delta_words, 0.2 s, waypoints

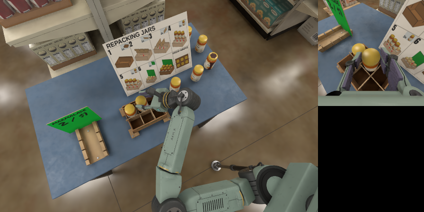R -77 677 264, -73 64 24, 31 0 95, 49. Base. Camera 823, 0 94 33, 100 0 0

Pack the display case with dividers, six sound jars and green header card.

R down 21 tipaway 0 close 9 B500500500
